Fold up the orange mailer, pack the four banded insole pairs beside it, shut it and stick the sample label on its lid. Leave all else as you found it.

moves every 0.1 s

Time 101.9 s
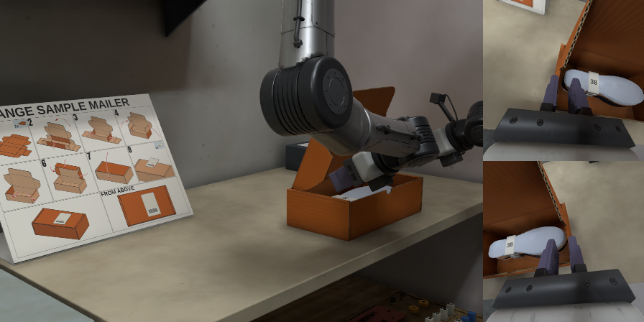C511 R595567593439552560572506569020e680500520 L547568548438552559566494575020e524519463

R538493531 L520479489
R518500545500499499540 L520476493
R488505549501490493500e521515578 L517475497499503502500
R467508545501479484500e518515607 L517476500496507503500
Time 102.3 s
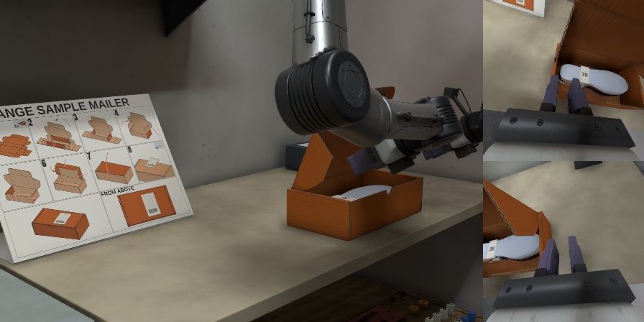C511 R605565608438554557569503573020e691500539 L556558543438552559567495574020e528517459

R459508542501473478500e507511618 L518477502492511505500
R461508539500472477500e492506610 L517478503489515507500
R462509537500472478500e477504596 L517478502488518509520
R462509537500471478500e465505581 L516478502488519509500e498501504
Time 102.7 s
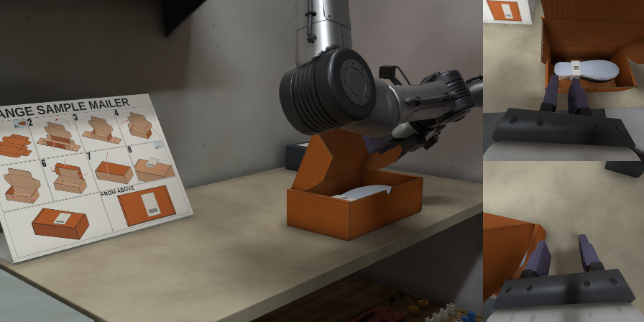C511 R591568622439570537540487591050e688504583 L563550544445555562578509562020e530517459

R459509535500470477500e453510564 L516477506487520509500
R453510525500469476500e443512554 L513477512486520510500
R449512506500469476500 L510478516486521510500
R452514481500469476500 L505480521486521510500
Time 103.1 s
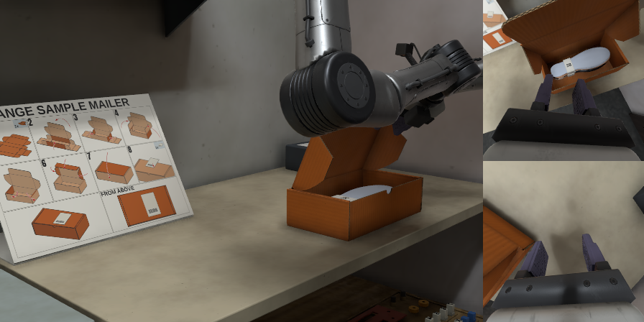C511 R571573634457589512487480597060e665508606 L569539548457562566590532530040e530518462

R456515461500469475500 L503482524485521510500
R458515453500468475500 L502483525485521510500e501511529
R458514454500470477500 L501484526486522510500
R459513457501475481500 L500483527486522510500
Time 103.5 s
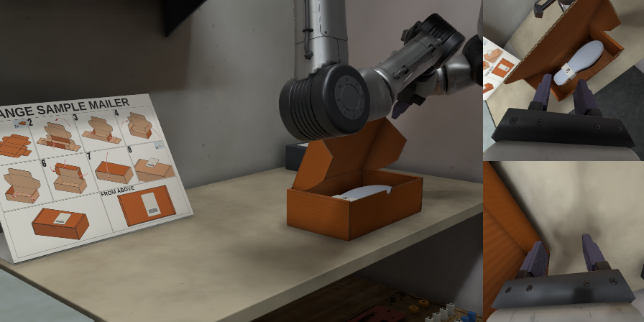C511 R553579617487599500441492580060e638513611 L570532559467570563588547494040e530523473

R464513459501483486500 L500485524485521510500
R475512463500491493500 L501487520485521510500
R484510472 L501489516486521510500e510505525
R493508481 L501493511486521510500e518502512
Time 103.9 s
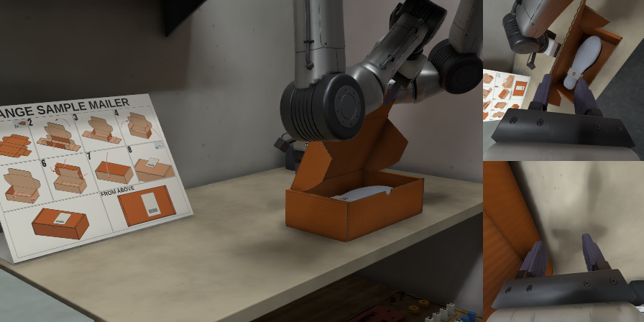C511 R542584602500600500428500569060e621516606 L570526567475579556574553458040e533526486

R497505488 L502496506487518508500e520500503
R500502495 L500498502493511505500e513499500
L500499501
hold
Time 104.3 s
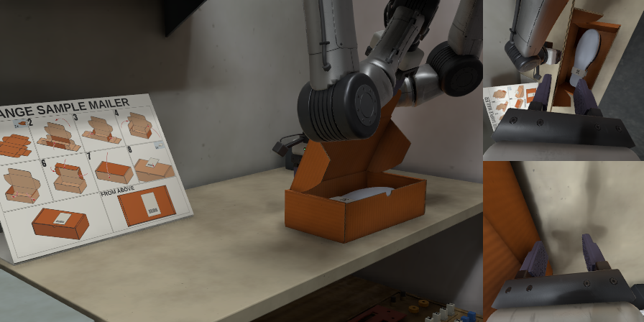C511 R541585599500600500428500570060e620517604 L570525569478583551561552440040e538526487

hold
L490501502498501498500e500499495
L481504505496502497480e500498492
L483514509495503496500e497499495
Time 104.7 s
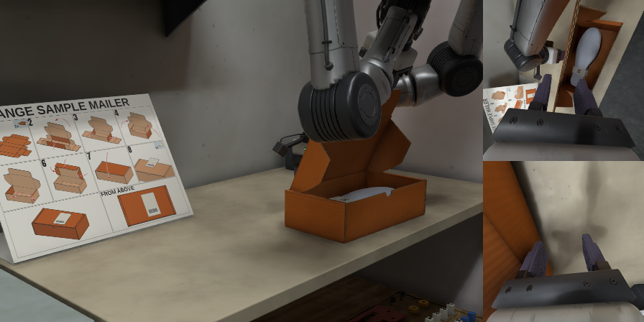C511 R541585599499600500428500570060e620517604 L568526570480585550561550439040e538525486

L491523512495503496500
L497523512497502497500
L498516508
L499508503500501499467
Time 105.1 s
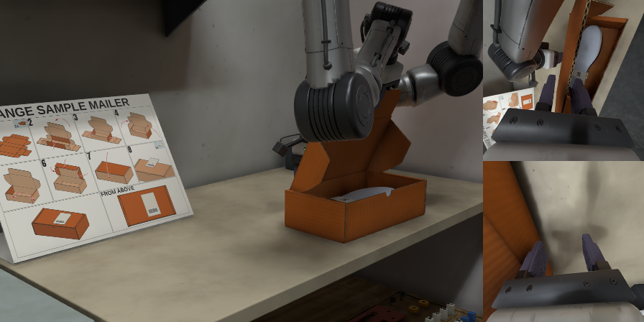C511 R541585599499600500428500570060e620517604 L564534574486588545561544434024e536525486

hold
L500500500500500500500
hold
hold
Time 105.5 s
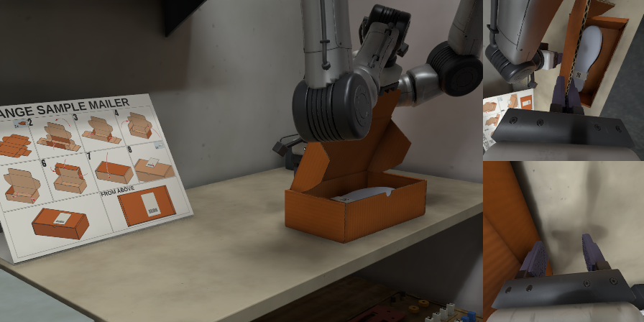C511 R541585599499600500428500570060e620517604 L564535574487588546561544434002e535525486

L502502499502500502500
L510509490510499510500
R500500499 L518519480520499519500
R502500494500502499500 L524529473527500526500
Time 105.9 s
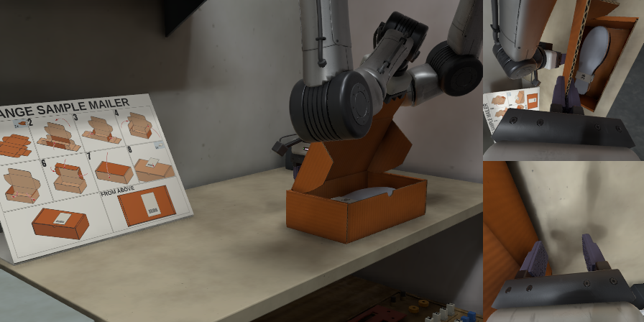C511 R541585599499600500428500570060e620517604 L566537572473576558555562444002e534524480

R503501490500503499500 L526538470529502528500e491495478
R502500491500503500500 L519534478532501530500e495499497
R500499496500503501500 L515532484533501531500e502503512
R501500496 L510529489532501530500e508506524
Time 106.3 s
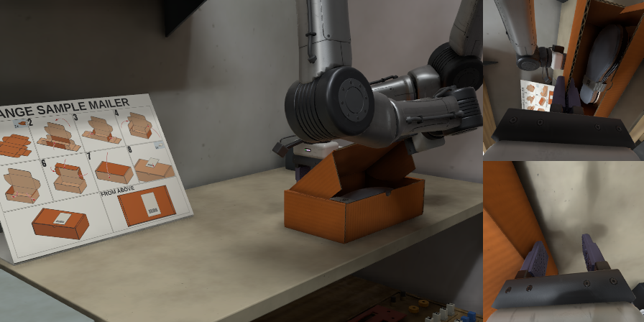C511 R542585597500600500431500572060e621517602 L575549562453537580527592473002e533523476

L506525494531501529500
L499512502527502525500
L493499509522502520500
L488489515517501515500
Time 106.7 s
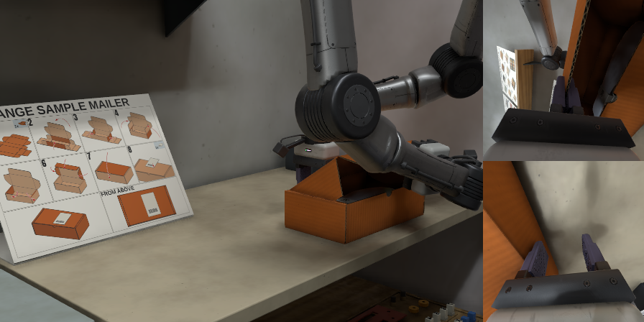C511 R542585596499600500431499573060e621518602 L577556560450479584485598515002e537526488

L485486518513501511500
L485486519509501508500
L486488518507501505500
L491493512504501503500
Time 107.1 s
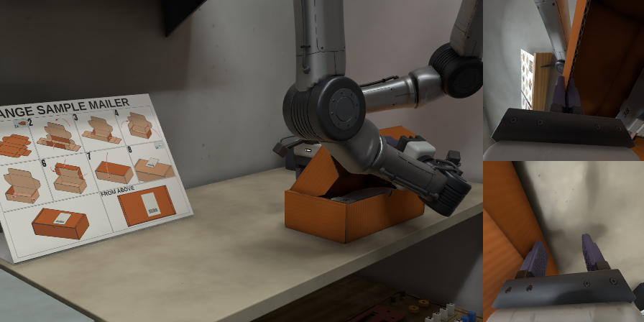C511 R542585596499600500431499573060e621517602 L572551565453462580473592528002e532526494

L496497507501501500522
L501498501492501492500
L503496499484501484500
R500500498 L505496497479501480500
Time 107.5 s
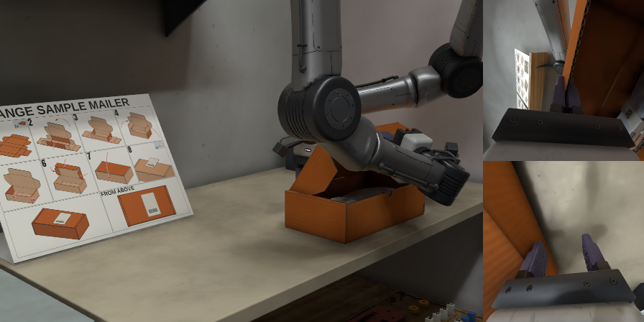C511 R542585596499600500431500573060e621518602 L571549567452468582477594524002e531526490

R500500498500501500500 L504496497478501480500
L502493498478501480500e496496477
L501490498479501481500
L505487490486500487500
